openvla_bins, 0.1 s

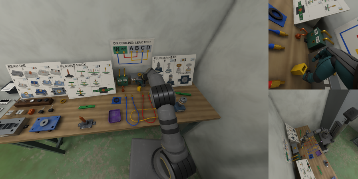R 47 -46 821, 11 57 82, -78 -46 42, 28, tips 13 11 104, 13 67 105, 5 37 62. Base. Head 3 47. Camera 660, 0 -68 -74

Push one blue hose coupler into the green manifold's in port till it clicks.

128 131 132 128 128 128 89 128 128 128 128 128 128 128 128 128 128 128 128 128 128
